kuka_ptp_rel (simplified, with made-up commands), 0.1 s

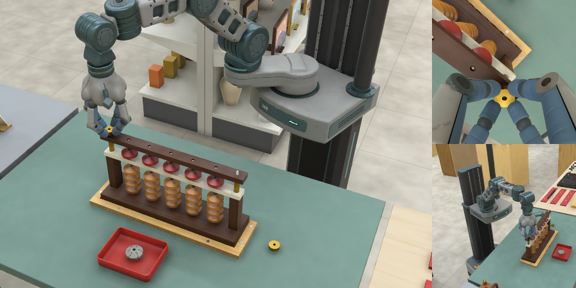R joints 39 -37 37 60 0 83 73, 664 -120 225, 0 0 -100, 27 -96 0, 20, tips 0 -19 157, 20 0 157, 0 20 157, -19 0 157. Torso joints 590. Base. Camera 1262 828 1044, -56 -54 -62, -70 71 1

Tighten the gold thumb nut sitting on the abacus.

PTP_REL {A1 -0.69, A2 0.86, A3 -0.16, A4 0.31, A5 0.33, A6 0.08, A7 5.20}
GRIP(5.7)
